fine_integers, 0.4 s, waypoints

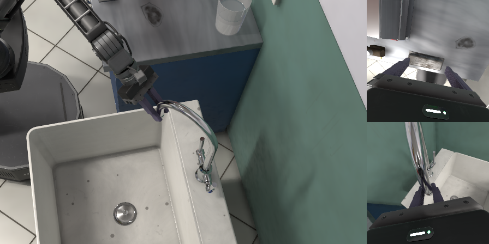R 566 -526 1086, 46 -48 -75, -72 -69 0, 24. L 549 198 1067, 0 0 -100, 0 -100 0, 110. Camera 410 -1084 2291, 16 39 -91, 97 -23 8
56619,-52555,108636,24798,-10605,9444,2354,54884,19822,106739,-31411,-7,24,11000

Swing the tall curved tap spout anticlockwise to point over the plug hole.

56000,-53094,108650,24938,-10410,9490,1988,54892,19840,106731,-31413,-6,8,11000
